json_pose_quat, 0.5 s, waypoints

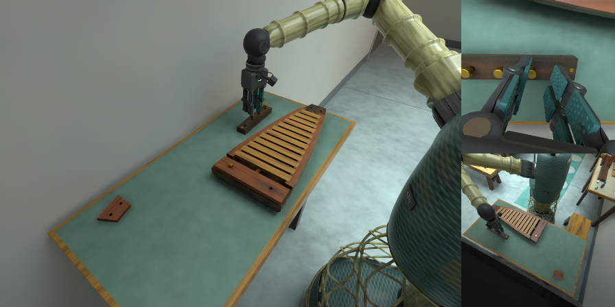R 652 -342 87, 0 1 -100, 59 81 1, 28. Base. Camera 492 467 587, 22 -71 -67, -96 -29 0
{"arm": {"position": [0.652, -0.342, 0.087], "rotation": [0.002, -0.309, -0.951, -0.007], "gripper": 0.028}, "base": [0.000, 0.000, 0.000]}

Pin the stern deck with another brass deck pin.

{"arm": {"position": [0.652, -0.352, 0.077], "rotation": [0.001, -0.312, -0.950, -0.002]}}
